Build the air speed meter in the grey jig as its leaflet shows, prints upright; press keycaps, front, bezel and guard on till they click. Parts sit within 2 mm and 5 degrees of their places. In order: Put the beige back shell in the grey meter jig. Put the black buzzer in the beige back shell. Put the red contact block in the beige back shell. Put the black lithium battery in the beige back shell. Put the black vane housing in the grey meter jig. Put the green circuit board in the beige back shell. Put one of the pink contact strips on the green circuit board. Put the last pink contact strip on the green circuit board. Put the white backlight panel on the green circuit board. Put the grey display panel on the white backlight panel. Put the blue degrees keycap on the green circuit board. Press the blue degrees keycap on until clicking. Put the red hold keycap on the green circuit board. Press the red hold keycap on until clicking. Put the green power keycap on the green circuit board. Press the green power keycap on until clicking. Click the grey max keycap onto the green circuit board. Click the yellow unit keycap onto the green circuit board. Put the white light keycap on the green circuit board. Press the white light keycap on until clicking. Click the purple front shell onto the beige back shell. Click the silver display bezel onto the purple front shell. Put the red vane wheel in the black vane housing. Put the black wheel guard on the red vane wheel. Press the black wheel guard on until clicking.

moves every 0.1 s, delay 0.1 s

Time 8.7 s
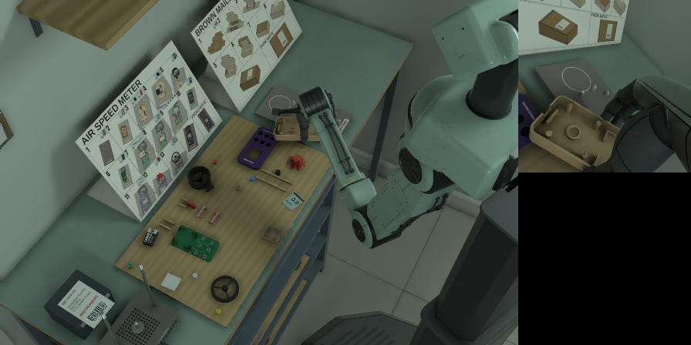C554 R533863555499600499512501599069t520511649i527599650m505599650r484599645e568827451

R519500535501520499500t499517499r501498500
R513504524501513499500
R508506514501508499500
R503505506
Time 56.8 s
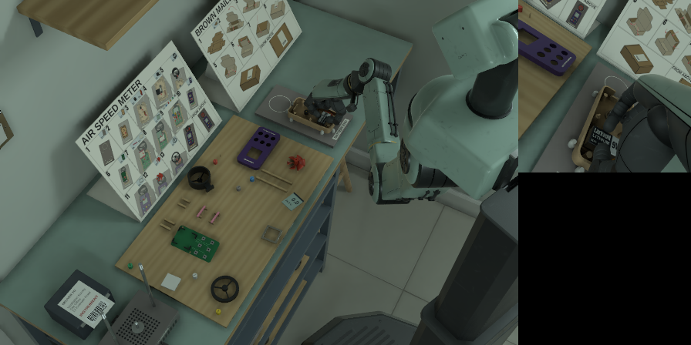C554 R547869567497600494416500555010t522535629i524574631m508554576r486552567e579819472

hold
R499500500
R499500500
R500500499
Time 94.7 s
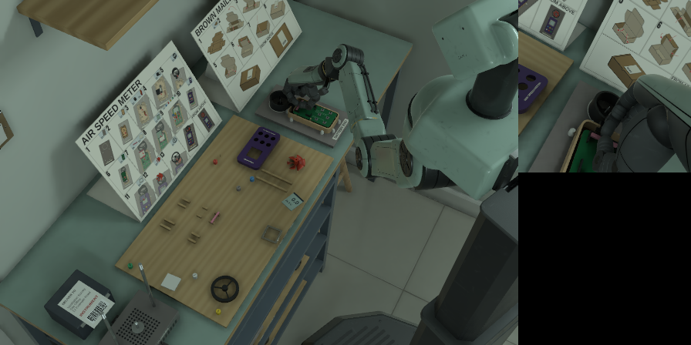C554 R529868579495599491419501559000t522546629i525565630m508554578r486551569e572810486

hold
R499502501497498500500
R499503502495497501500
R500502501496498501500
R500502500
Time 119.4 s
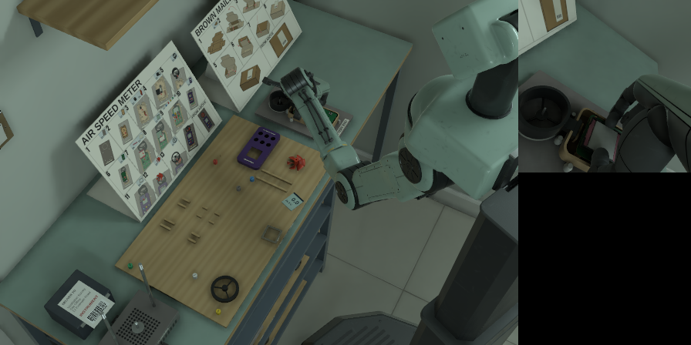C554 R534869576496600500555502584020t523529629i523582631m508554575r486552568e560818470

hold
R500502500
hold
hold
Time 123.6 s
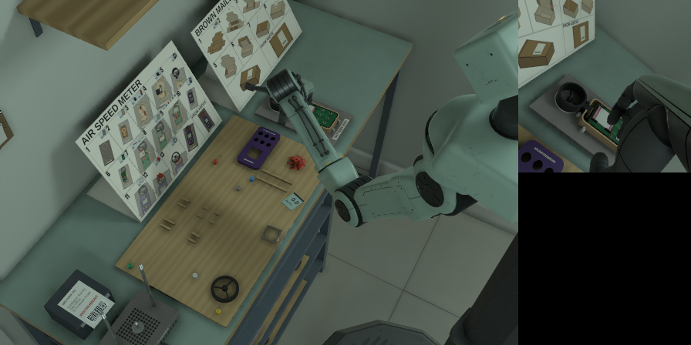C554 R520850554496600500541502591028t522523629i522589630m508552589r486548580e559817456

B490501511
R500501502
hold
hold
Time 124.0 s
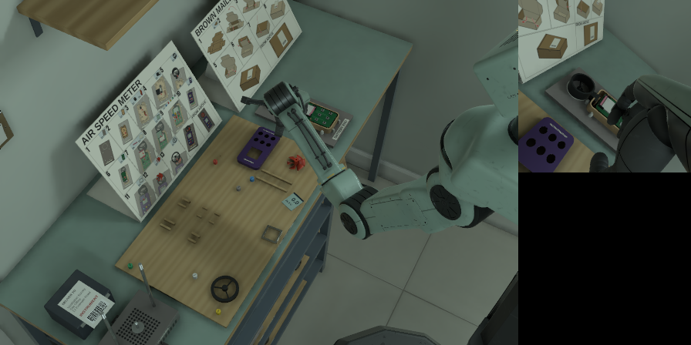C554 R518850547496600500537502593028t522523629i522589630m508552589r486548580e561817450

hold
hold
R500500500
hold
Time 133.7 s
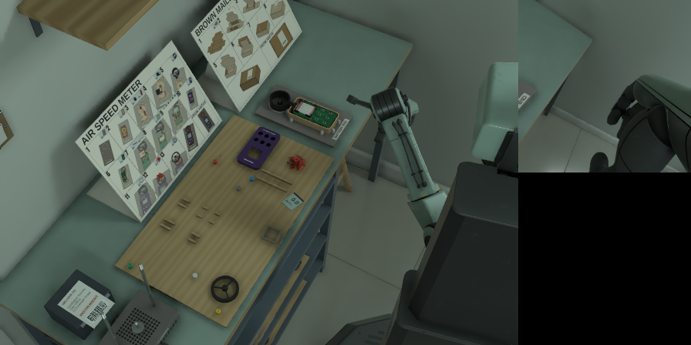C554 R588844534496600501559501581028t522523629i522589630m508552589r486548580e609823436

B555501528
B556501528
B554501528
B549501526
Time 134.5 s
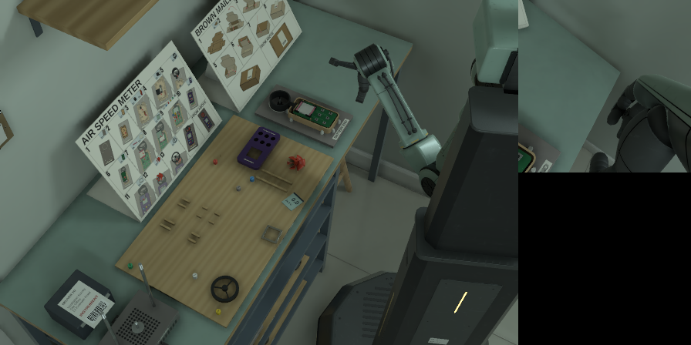C554 R576844573496600500545502589028t522523629i522589630m508552589r486548580e613823478

hold
hold
hold
hold
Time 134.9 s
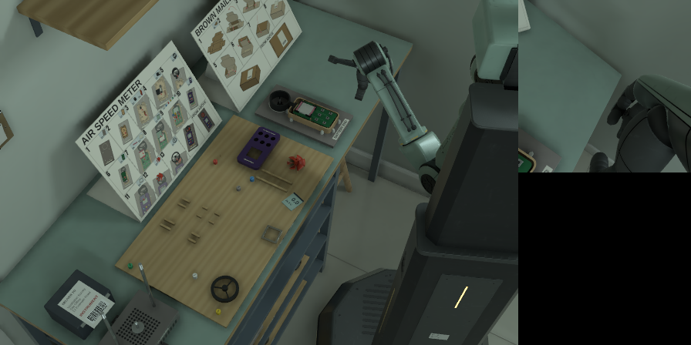C554 R576843574496600500545502590028t522523629i522589630m508552589r486548580e613823481

hold
hold
hold
R499500498
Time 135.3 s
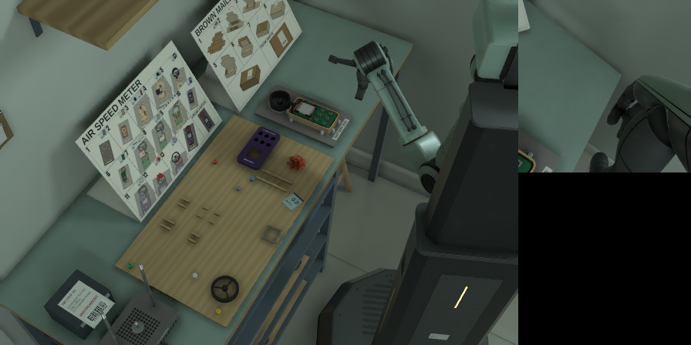C554 R576844574496600500545502589028t522523629i522589630m508552589r486548580e613823481

R495501492500498500500i500501500
R489503484500496500500
R482505475500494500500
R477506467500492500500
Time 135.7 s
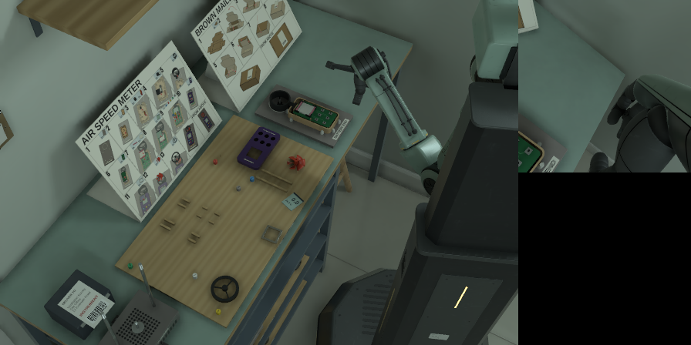C554 R572845569496600500541502591028t522523629i522590630m508552589r486548580e614823479

R473508460500490500500
R471509457500488500500
R470510456499487500500
R469510455499487500500
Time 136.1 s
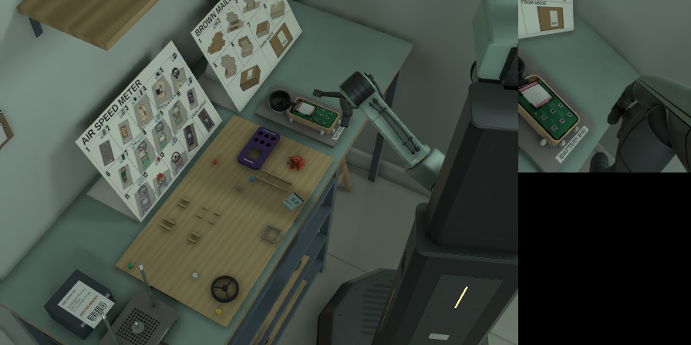C554 R560848551497600500526500597028t522523629i522590630m508552589r486548580e620824471

R469511455499487500500
R469512456499486500500
R469513456499484500500
R469514456499483501500
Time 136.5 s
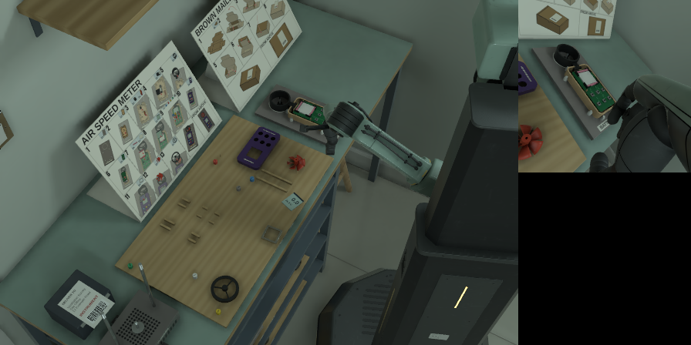C554 R547853531499600500505500600028t522523629i522590630m508552589r486548580e625824469

R470516456499482501500
R471517457499481500500
R471520458499478500500
R471522459499475500500
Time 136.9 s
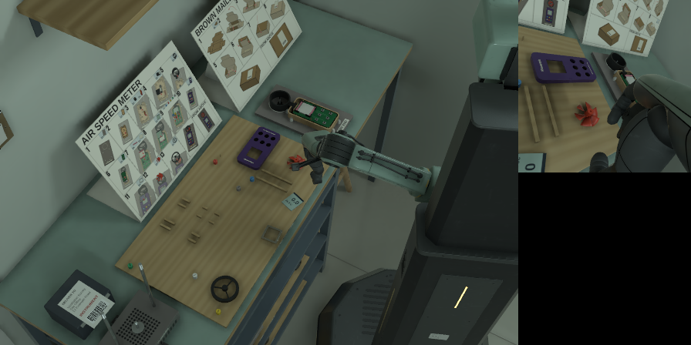C554 R535859514500600501481499598028t522523629i522590630m508552589r486548580e627824469

R476522466499475500500
R483520475499478501500
R489516485499483501500
R494510492499488501500
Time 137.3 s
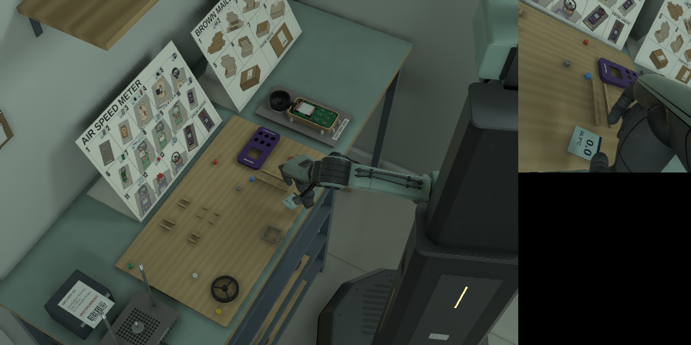C554 R524870498501600501445500583028t522523629i522590630m508552589r486548580e629824470

R498505497
hold
R500500500
hold
R499500500
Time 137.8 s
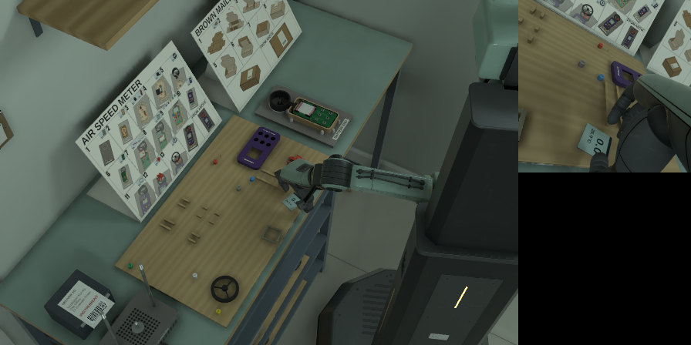C554 R523872497500600500439500579028t522523629i522590630m508552589r486548580e631823470

R499503500
R498506500499499500500
R499508500
R500510500
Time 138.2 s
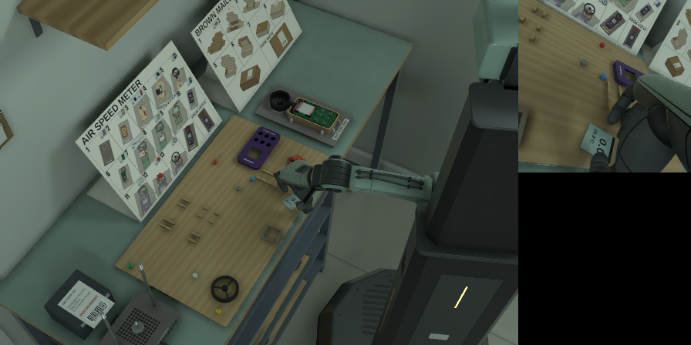C554 R522873497500600499438500579028t522523629i522590630m508552589r486548580e630823470

R500509500
R500507500
R501506500
hold
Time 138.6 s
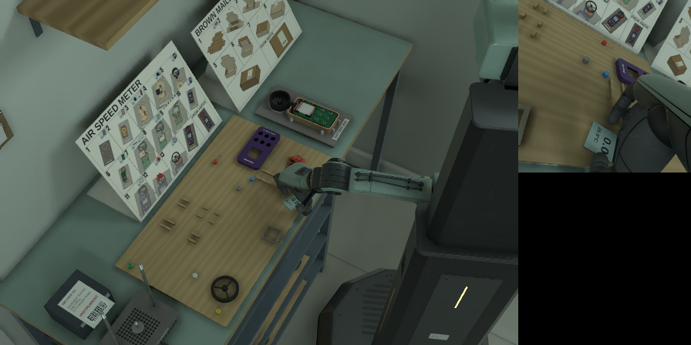C554 R522876497499600500438500579028t522523629i522589629m508552589r486548580e630823470

hold
R501498500i499502502
R501491499i499502503
R497489497
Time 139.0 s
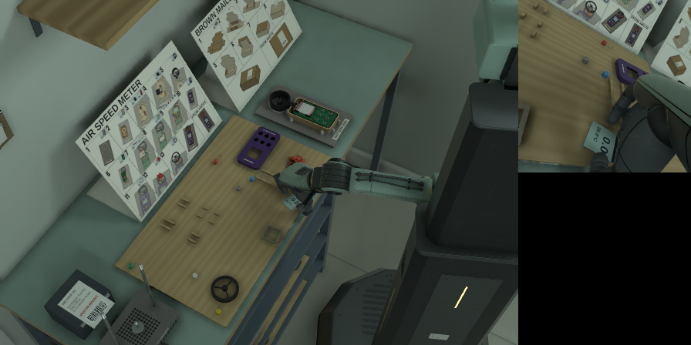C554 R522875497499600500438500579029t522523629i522590630m508552589r486548580e631823470

R494491495i500499500
R494495495i500499499
R495498495
R496500497
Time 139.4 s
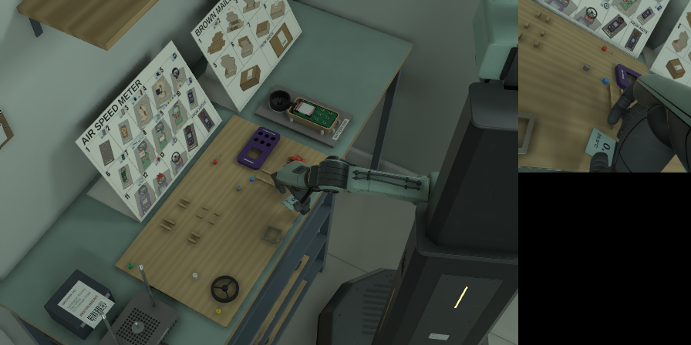C554 R520872495500600499438500579028t522523629i522590631m508552589r486548580e629824470

hold
hold
hold
R501502500
R501506500501501499500
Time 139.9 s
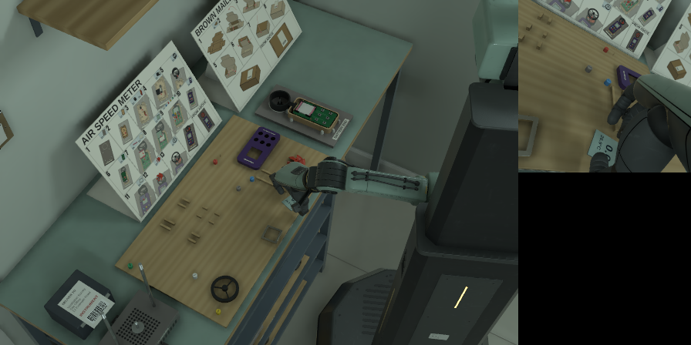C554 R520872494500600499438501579028t522523629i522590631m508552589r486548580e627824470

R500508500
R500509500500500500500
R500509500
R500507500
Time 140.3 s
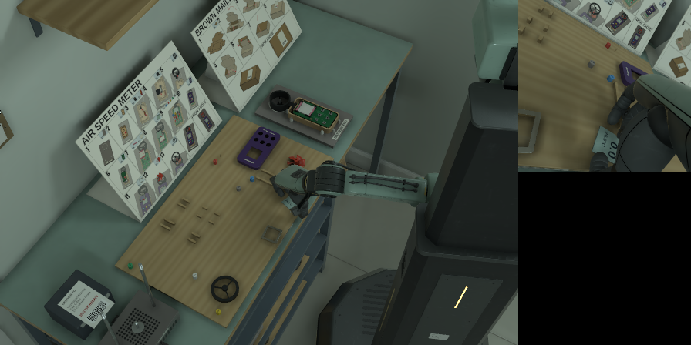C554 R520875495501600500439501579028t522523629i522590631m508552589r486548580e627824470

hold
R500501500
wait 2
Rt500502499i500497500
Rt500506499i501493500
Rt500509500i501490501
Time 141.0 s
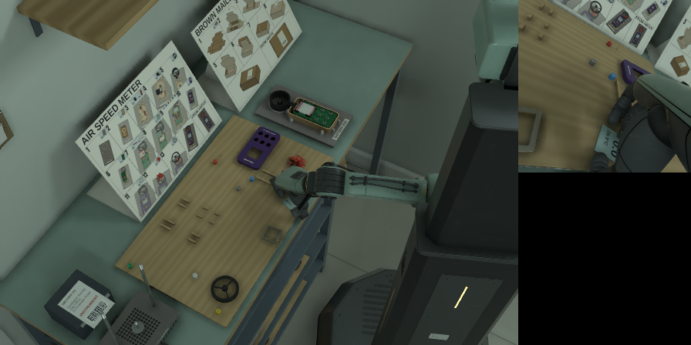C554 R520877495500600500439500579028t522523629i522589630m508552589r486548580e628824470

Rt500510500i501490500
Rt500506500i500499500
Rt501500498i501497498r500500499
Rt501504497i501492496m500500497r500500496
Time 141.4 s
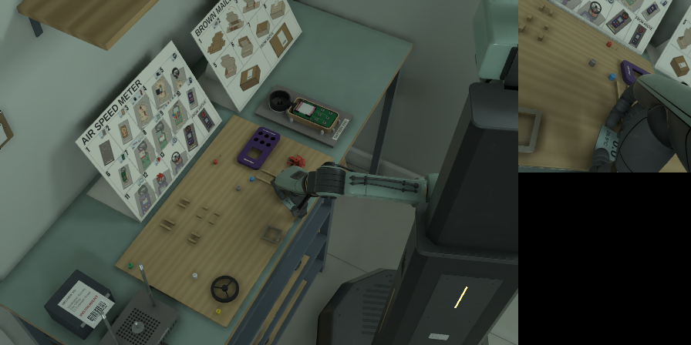C554 R520876495500600500439500579019t522529630i523583631m508552589r486548580e628824470

Rt501507497i502489496m500500496
R500497500m500500496r500500496
R500491500t501510497i502488496m500500496r500500497
R496486501500496500500m500500496r500500497
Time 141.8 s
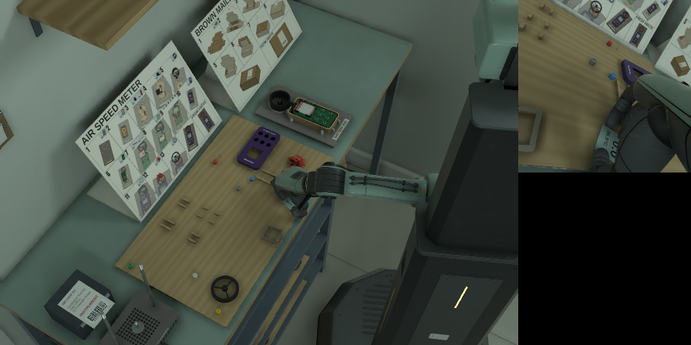C554 R520876495501600500439501579019t522529629i523582630m508552585r487549575e628824470

R489486501500489500500m500500496r500501497
R482490501500482500500
R477496502500475500500m500500496r500501497
R474499503500472501500
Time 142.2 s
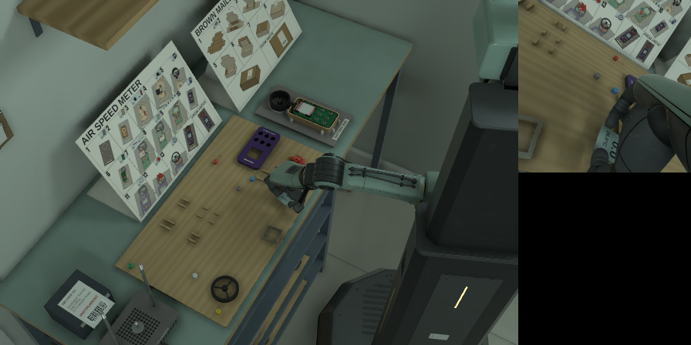C554 R516871495501600500430501571019t523529630i523582631m508552581r486549572e625824470

R472499502500472501500m500501497r500501497
R473499502500472501500
R476501502500474501500
R479503502499479501500
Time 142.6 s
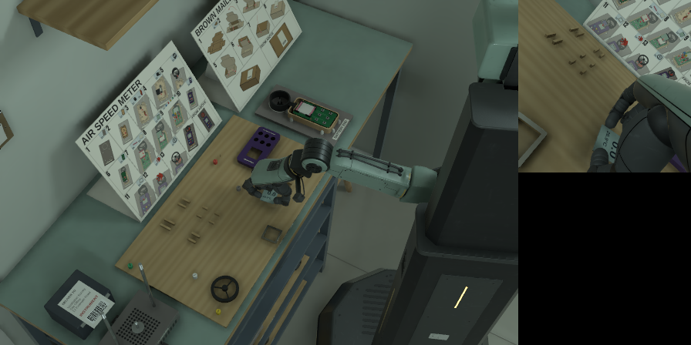C554 R505871496501600500407501536020t523528630i523581631m508553577r486550568e616824472

R485506501499485501500
R491507501500491501500
R497505500500496501500
R500501500
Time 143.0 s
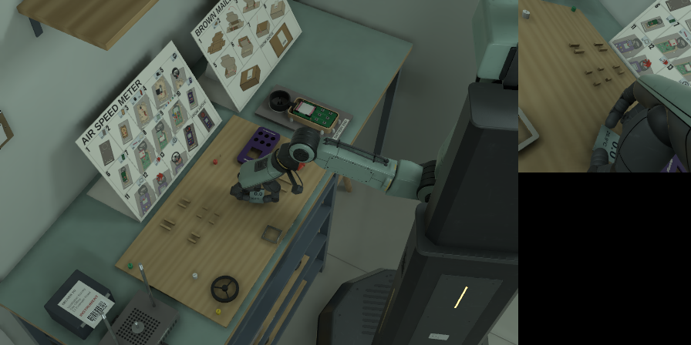C554 R496873497500600500400500506020t523528630i523581631m508553576r486551568e609823474

hold
hold
R500505500
R500510500
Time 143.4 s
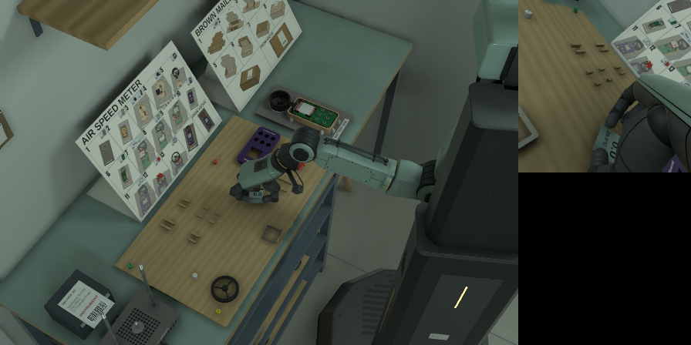C554 R496873497499600500400499505020t523528630i523581631m508553576r486551568e609823474

R500508499
R500504500t499511495m500501499r500501499
R500502500
hold
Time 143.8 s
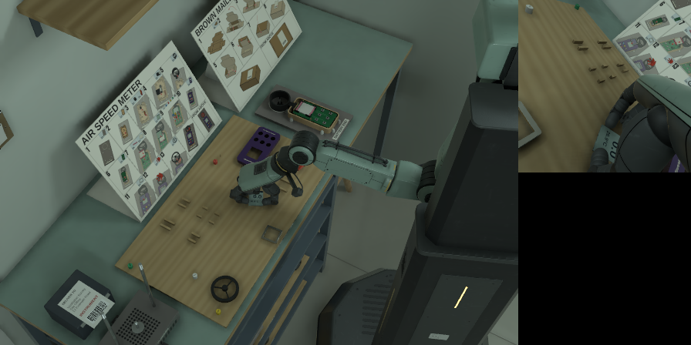C554 R496876496499600500400499506020t523529630i523582631m508553576r486551568e609823474

hold
R500501500500500499500t500507497i501491497
Rt500503499i500497499
Rt500499500i500501500
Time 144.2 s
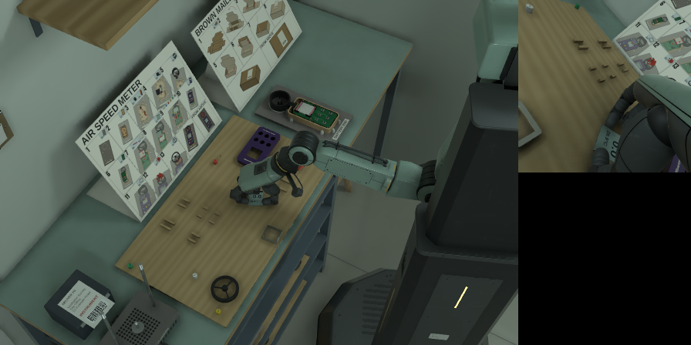C554 R496877496500600500400500506020t522529629i523582631m508554576r486552567e609823474

hold
Rt500498500
Ri500502500
Rt500497500i499505501
Rt500495500i499509500m500499504r500499504
Rt500497500i499509500m500498508r500498506
Ri499507500m500498509r500499506
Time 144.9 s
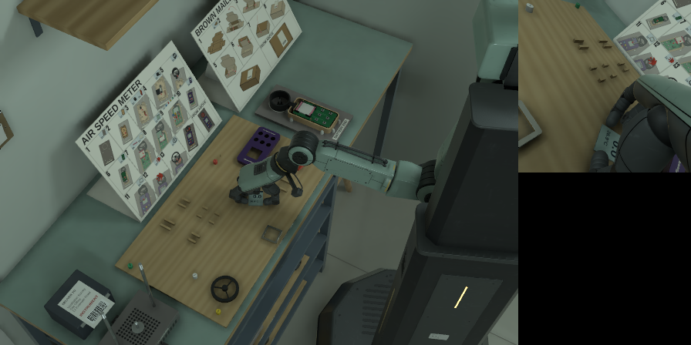C554 R496877496500600500400500506025t522526629i523585630m508554576r486552567e609823474

Rm500500507r500499507
R500496500m500500506r500499506
R500492500i500500501r500499505
R500489500i500497500
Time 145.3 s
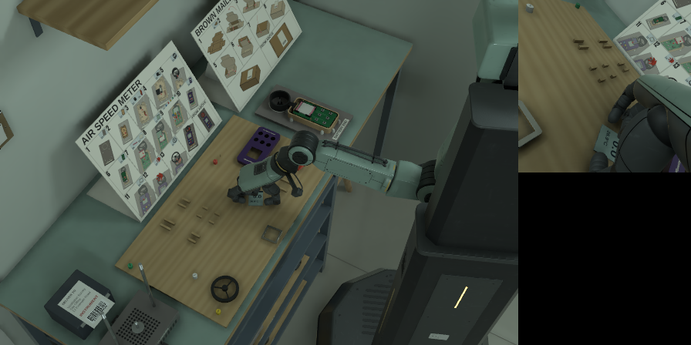C554 R496876496500600500400500506030t522523629i522593630m508552587r487549577e609823474

R500489500
R500492500i500497500
hold
hold
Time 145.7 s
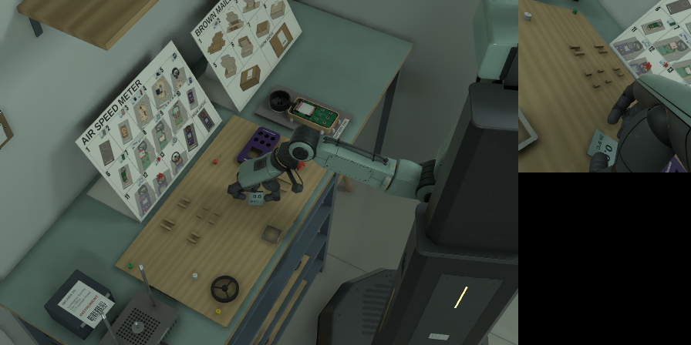C554 R496872496500600500400500506029t522523629i522590630m508552589r487549579e609823474

hold
R500498504i500501500
R500497507500501500500
R500498508
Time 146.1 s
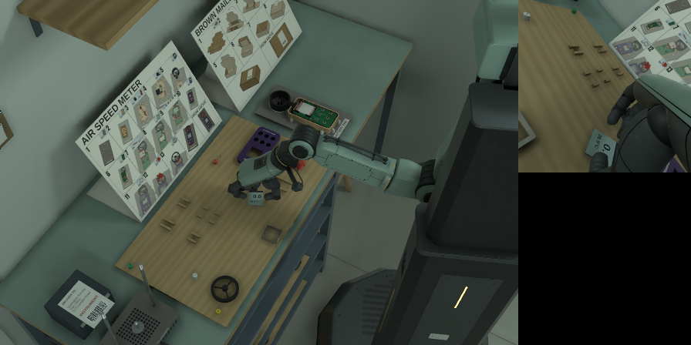C554 R496871498500600500400500506028t522523629i522589631m508552589r487549579e608823474

R500499508500501500500
R500500505
hold
hold
